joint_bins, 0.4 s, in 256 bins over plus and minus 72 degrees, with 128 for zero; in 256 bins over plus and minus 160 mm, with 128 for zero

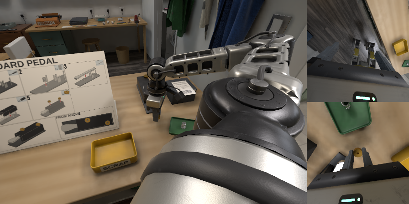R joints 90 103 -107 122 -99 76 7, 267 -439 37, -1 0 -100, -22 98 0, 25. L joints 132 44 -102 107 -56 98 -117, 367 168 315, 0 0 -100, 0 -100 0, 110. Torso joints 389. Base. Head -61 40. Camera 81 -74 452, 37 -67 -64, -87 -49 0

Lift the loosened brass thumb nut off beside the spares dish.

124 126 124 126 125 121 129 37 128 128 128 128 128 128 128 255 128 128 128 128 128 128
